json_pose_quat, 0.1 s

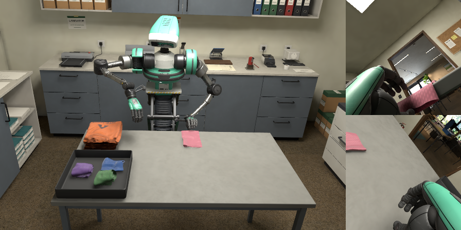R 543 -170 148, 1 0 -100, 88 48 0, 26, tips 15 27 124, 21 67 125, 4 68 125, -13 68 122, -27 70 110. L 421 186 3, 93 1 -36, -36 -1 -93, 41, tips 15 -21 124, 21 -76 125, 4 -78 125, -12 -76 122, -28 -78 109. Base. Camera 2249 -38 1012, -90 5 -44, 4 100 3
{"right": {"position": [0.543, -0.170, 0.148], "rotation": [0.002, 0.508, 0.861, 0.001], "gripper": 0.026, "thumb": [0.015, 0.027, 0.124], "index": [0.021, 0.067, 0.125], "middle": [0.004, 0.068, 0.125], "ring": [-0.013, 0.068, 0.122], "little": [-0.027, 0.070, 0.110]}, "left": {"position": [0.421, 0.186, 0.003], "rotation": [0.399, -0.589, 0.578, -0.399], "gripper": 0.041, "thumb": [0.015, -0.021, 0.124], "index": [0.021, -0.076, 0.125], "middle": [0.004, -0.078, 0.125], "ring": [-0.012, -0.076, 0.122], "little": [-0.028, -0.078, 0.109]}, "base": [0.000, 0.000, 0.000]}

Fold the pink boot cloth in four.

{"right": {"middle": [0.004, 0.067, 0.125]}, "left": {"position": [0.422, 0.187, 0.006], "rotation": [0.389, -0.596, 0.586, -0.387], "gripper": 0.037, "thumb": [0.015, -0.022, 0.124], "index": [0.021, -0.072, 0.125], "middle": [0.004, -0.073, 0.125], "ring": [-0.012, -0.072, 0.122], "little": [-0.028, -0.073, 0.109]}}
